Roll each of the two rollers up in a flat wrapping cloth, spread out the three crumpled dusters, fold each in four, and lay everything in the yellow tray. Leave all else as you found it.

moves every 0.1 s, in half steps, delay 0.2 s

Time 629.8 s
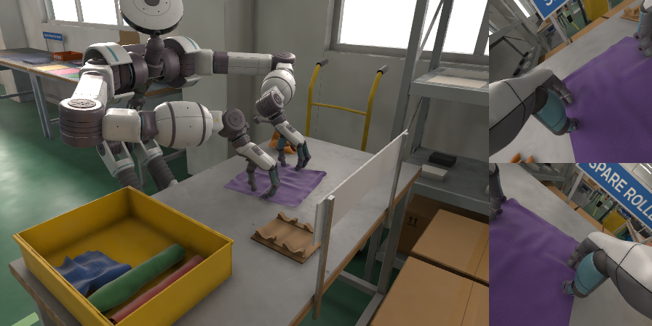C525 R510650517501600500585499447039t521529653i530588655m506588654e382580482 L541650567501600500415501552040t522472653i529412655m506411654e541576694

Rt500504500i500494500m500495500 Lt499497500i500505500m500504500
Rt500504500i500494500m500495500 Lt500497500i501505500m500504500
Rt500504500i500494500m500495500 Lt500496500i501505500m500504500
Rt500504500i500494500m500495500 Lt500496500i500505500m500504500
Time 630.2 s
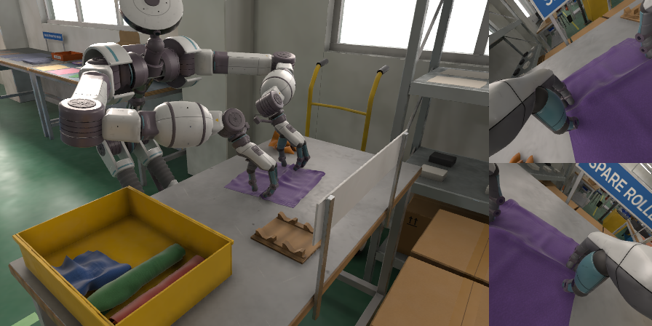C525 R510650517501600500585499447030t521532653i530581655m506582654e382580482 L541650567501600500415501552033t521469653i529417655m506415654e541576694

Rt500504500i500494500m500495500 Lt500496500i500505500m499504500
Rt500505500i500494500m500495500 Lt500496500i500505500m499504500
Rt500505500i500494500m500495500 Lt500496500i500505500m500504500
Rt500505500i500494500m500495500 Lt500495500i500505500m500504500
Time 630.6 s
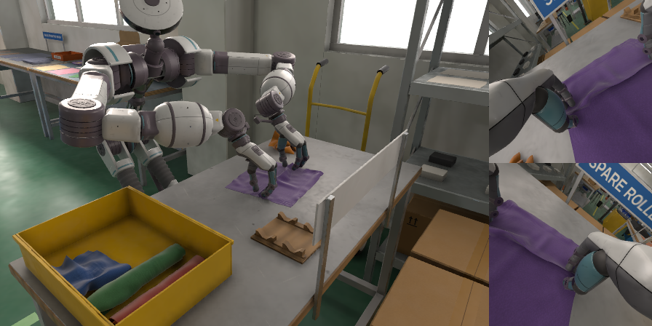C525 R510650517500600500585500447016t522537653i530573655m506575654e382580482 L541650567500600500415500552022t522465653i530424654m506421654e541576694

Rt500505500i500494500m500495500 Lt500495500i500505500m500504500
Rt500505500i500494500m500495500 Lt500495500i500505500m500504500
Rt500506500i500494499m500495500 Lt500494500i500505500m500504500
Rt500506500m500495500 Lt500494500i500505500m500504500
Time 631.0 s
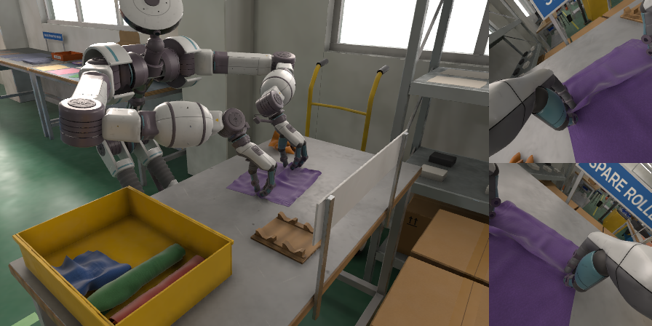C525 R510650517500600500585500447004t522543653i530565655m506568654e383580482 L541650567500600500415500552012t522461653i530430655m506426654e541576694

Rt500503499i500498499m500495500 Lt500494500i500505500m500504501
Rt500508497i500494498m500499499 Lt500493499i500506499m500504500
Rt501519494i499487495m500496497 Lt500492499m500505500
Rt503529490i499480492m501493496 Lt500492499m500506500
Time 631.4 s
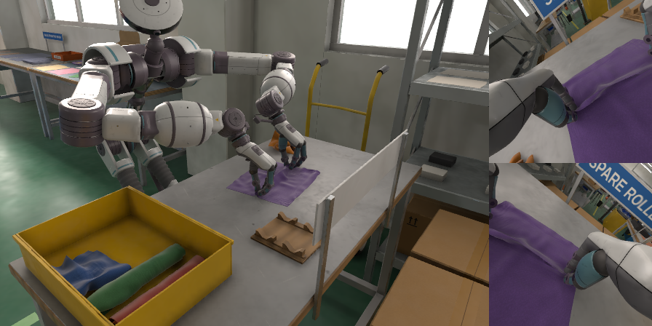C525 R510650518500600500585500447000t522544654i530564655m506563655e383580482 L541650567500600500415500552003t522457654i530435655m506431655e541576694

Rt504531488i499479491m501492496 Lt500497499i500502500m500505500
Lt500490497i499505498m500502498
R500508498t505531488 Lt502479493i499514495m501505497
Re502494500 Lt503468488i498520491m501508495
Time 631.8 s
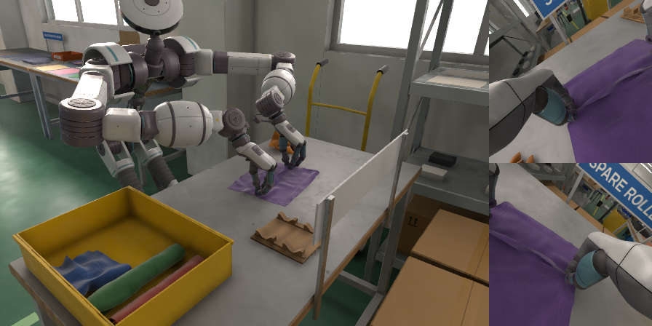C525 R510650518500600500585500447000t520546654i527563655m506562653e383580482 L541650567500600500415500552000t522456654i530436655m505436655e541576693

Lt504465486i498522490m501510495
hold
Li493518491
Li495519491
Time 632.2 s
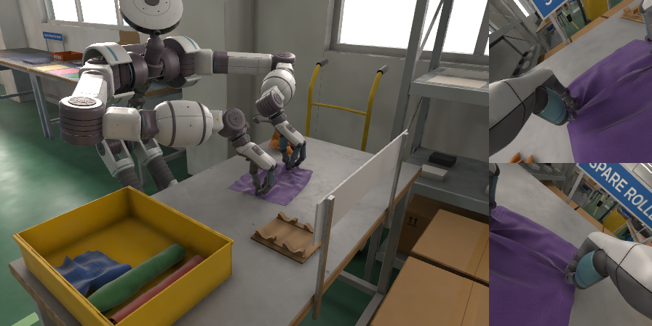C525 R510650518500600500585500447000t520546654i528563655m506562653e383579482 L541650567500600500415500553000t521453654i534439655m506436654e541576693

hold
hold
Li496520491
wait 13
R500498498 L504498503
R500486500 L504486503
R500470498 L502472502
R498456498 L500460502
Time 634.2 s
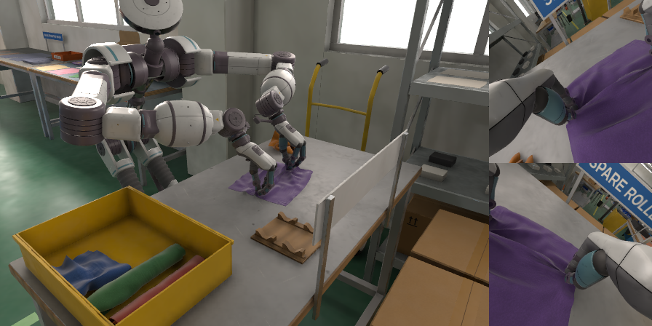C525 R510650518500600500585500447000t520546654i528563655m506562653e383579482 L541650567500600500415500552000t520452654i532438655m506436654e541576693

R496448499 L500452502500502500500e499474506
R496446501500502500500 L502450502e499472506
R495444503500504500500 L502450502500502500500e499474508
R493448505 L499452504e499478508
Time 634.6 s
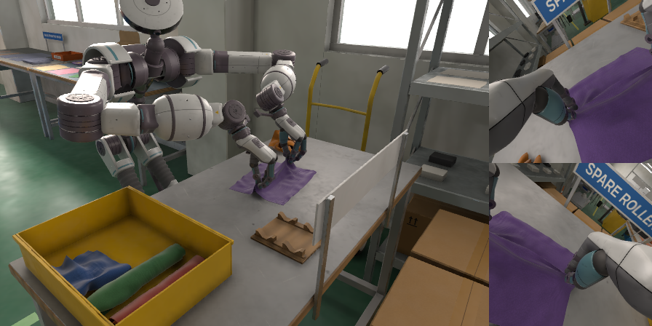C525 R510642518500600500585500447000t520546654i528563655m506562653e382575482 L541642567500600500415500553000t520452654i532438655m506436654e541572694

R491446505500504500500 L499448504500504500500e499476508
R487448508500504502500 L497450504e499478508
R484448510500504502500 L495450505502506500500e499478510
R484444512500506500500 L495446505500506500500
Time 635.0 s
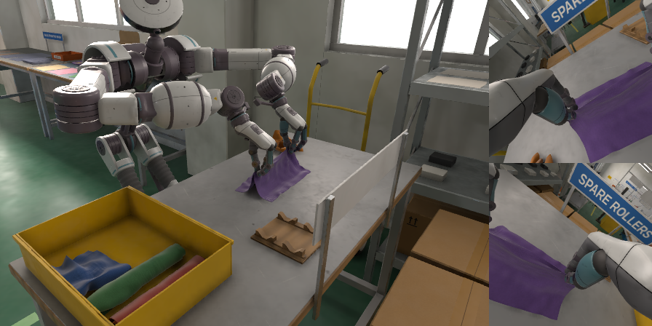C525 R509631519500600500584500445000t520546654i528563655m506562653e381570482 L541632568500600500416500554000t520452654i532438655m506436654e541567696

R478456515500506500500 L492452511500506500500
R475456517500506500500 L490452511500506500500
R475462517500506502500 L488458511502508500500
R477470517500506502500 L486466510502508500500
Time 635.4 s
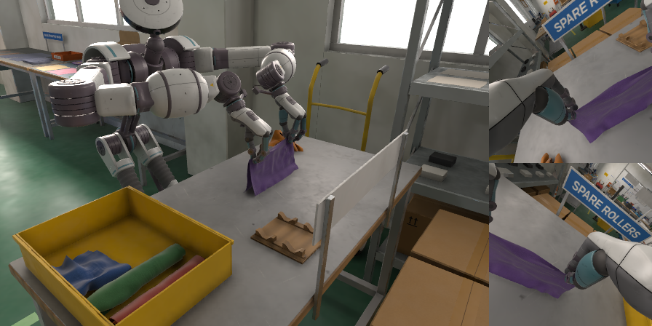C525 R505621521500600500581500442000t520546654i528563655m506562653e380565482 L539622569500600500418500557000t520452654i532438655m506436654e540563698

R484482512500506502500e496482499 L490476511e498484512
R489490509e496486499 L493484509500502500500
R493494505e498490500 L497492506500502500500
R498496502500500500500
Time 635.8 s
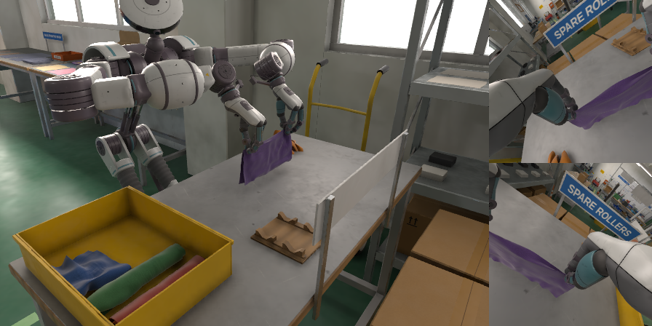C525 R501614525500600500579500438000t520546654i528563655m506562653e379562482 L536614571500600500421500561000t520452654i532438655m506436654e540560701

hold
hold
hold
hold
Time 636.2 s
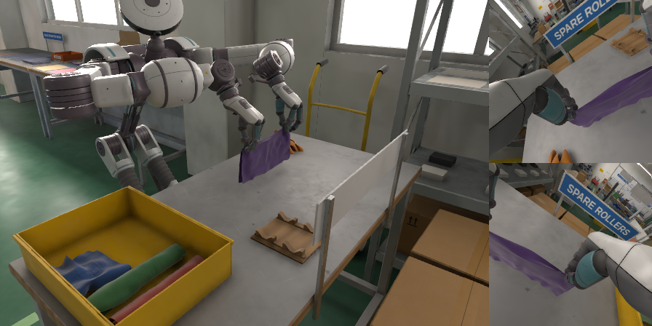C525 R500613525500600500578500438000t520546654i528563655m506562653e379561482 L536613571500600500421500562000t520452654i532438655m506436654e540560701

hold
hold
hold
hold
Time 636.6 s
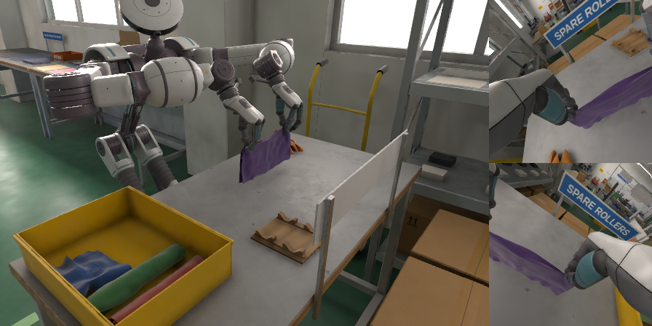C525 R500613526500600500578500438000t520546654i528563655m506562653e379561482 L536613571500600500421500562000t520452654i532438655m506436654e540559701

hold
hold
hold
L502500500
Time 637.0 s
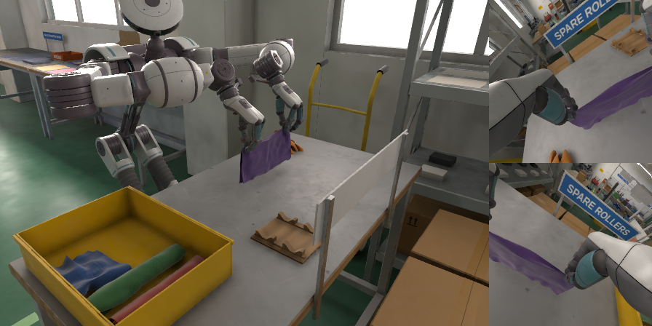C525 R500613525500600500578500438000t520546654i528563655m506562653e379561482 L536613571500600500421500562000t520452654i532438655m506436654e540560701

hold
hold
hold
hold
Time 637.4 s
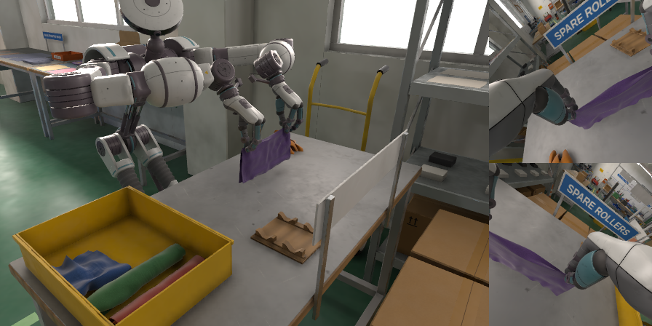C525 R500613525500600500578500438000t520546654i528563655m506562653e379561482 L536613571500600500421500562000t520452654i532438655m506436654e540559701

hold
hold
hold
hold
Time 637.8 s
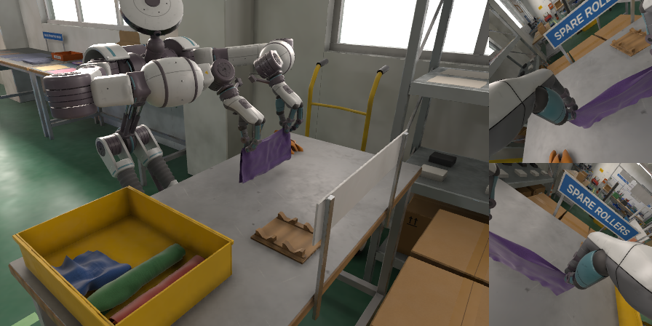C525 R500613525500600500578500438000t520546654i528563655m506562653e379561482 L536613571500600500421500562000t520452654i532438655m506436654e540559701

R503510496 L502510498
R505520495 L506520497
R512532489 L513532492502500502500
R518538486502500502500 L518538488
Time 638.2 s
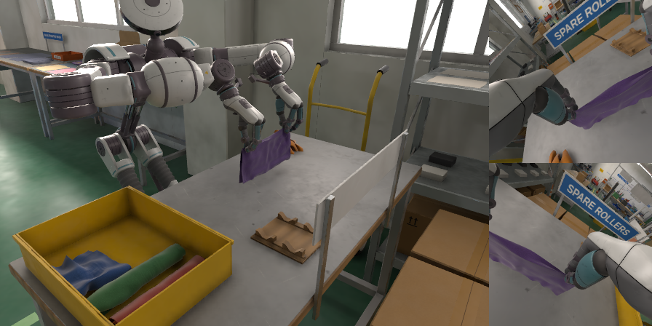C525 R500614525500600500578500438000t520546654i528563655m506562653e379561482 L536614571500600500421500562000t520452654i532438655m506436654e540560701

R523542481503500505500 L525542483501500504500
R528542476503500505500 L529542480503500505500
R530540472503500505500e520512503 L532540476505500505500e502510470
R532538470505500507500e524510505 L534538472505500505500e504506468
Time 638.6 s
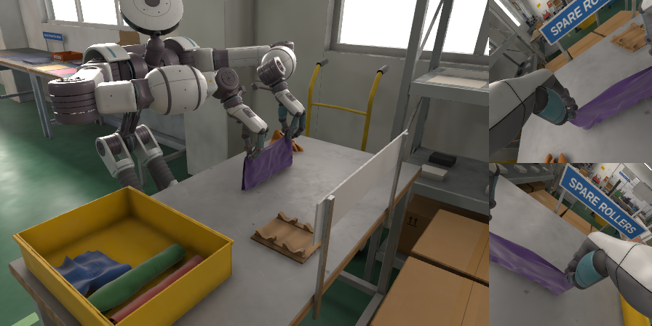C525 R503621523498600501578502438000t520546654i528563655m506562653e381565482 L539621569498600501421498562000t520452654i532438655m506436654e540563699

R532536470505500507500e525510506 L536534473505500507500
R534538470505500505500 L536538473505500507500
R534536472503500505500 L536538475503500505500
R532538472505500505500 L536538475503500505500
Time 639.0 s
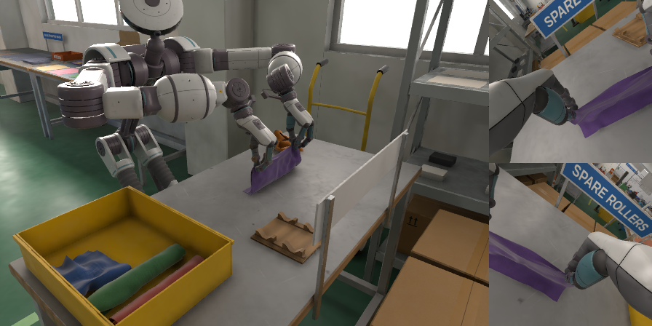C525 R509629518493600505578508438000t520546654i528563655m506562653e386567483 L545629564494600505422492562000t520452654i532438655m506436654e541565693

R532536470505500505500 L534536474505500507500
R534536470503500505500 L534536474505500507500
R534536470503500506500e533512511 L536536473505500505500e501512464
R536536471505500507500e535510511 L538536473505500505500e499510464
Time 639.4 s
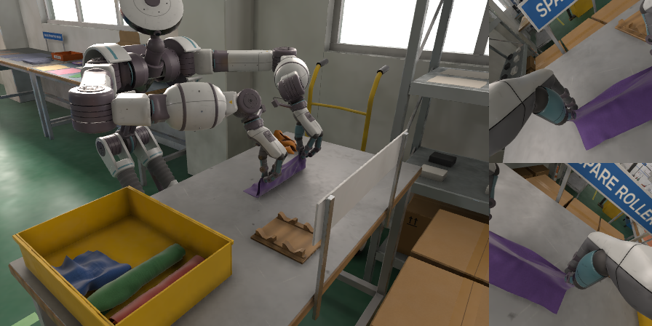C525 R516636513489599509578514438000t520546654i528563655m506562653e391571484 L552636558489599509422486561000t520452654i532438655m506436654e542569686

R537532469505500507500e535512513 L538534471505500507500e498512455
R535532468505500507500e537514513 L538532471505500507500e496514457
R532528470505500505500 L534528474505500507500e497512463
R528526476503500505500 L529524480503500505500
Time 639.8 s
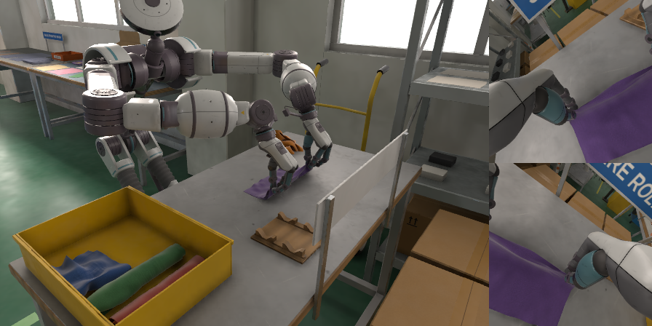C525 R523643507484598512577520439000t520546654i528563655m506562653e399574487 L559643553484598513423480561000t520452654i532438655m506436654e542571677

R519518480503500505500 L522514485502500502500
R514510488 L516508488502500502500
L509506495
R503502496
